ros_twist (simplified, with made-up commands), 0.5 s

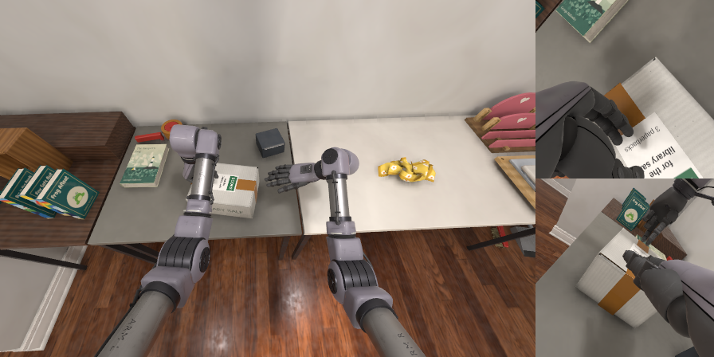R 593 -95 144, 2 17 -99, 12 98 17, 29, tips 55 104 74, 30 143 97, 5 153 102, -20 145 97, -44 122 85. L 635 216 169, -7 -52 -85, -13 -84 53, 34, tips 15 -24 124, 23 -74 126, 5 -73 126, -11 -40 66, -27 -38 59. Base. Head 0 58. Camera 229 0 807, 53 0 -85, 0 -100 0

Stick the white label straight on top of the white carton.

right_twist: {linear: {x: 0.000, y: 0.000, z: 0.000}, angular: {x: 0.00, y: 0.00, z: 0.00}}
right_gripper: {position: 0.029}
right_thumb: {thumb_x: 0.000, thumb_y: 0.000, thumb_z: 0.000}
right_index: {index_x: 0.000, index_y: 0.000, index_z: 0.000}
right_middle: {middle_x: 0.000, middle_y: 0.000, middle_z: 0.000}
right_ring: {ring_x: 0.000, ring_y: 0.000, ring_z: 0.000}
right_little: {little_x: 0.000, little_y: 0.000, little_z: 0.000}
left_twist: {linear: {x: 0.104, y: -0.061, z: 0.130}, angular: {x: 0.00, y: 0.00, z: 0.00}}
left_gripper: {position: 0.058}
left_thumb: {thumb_x: 0.000, thumb_y: 0.020, thumb_z: 0.000}
left_index: {index_x: 0.001, index_y: -0.013, index_z: 0.000}
left_middle: {middle_x: 0.000, middle_y: -0.015, middle_z: 0.000}
left_ring: {ring_x: 0.000, ring_y: 0.000, ring_z: 0.000}
left_little: {little_x: 0.000, little_y: 0.000, little_z: 0.000}
cmd_vel: {linear: {x: 0.000, y: 0.000}, angular: {z: 0.000}}
head: {pan: 0.00, tilt: 0.00}
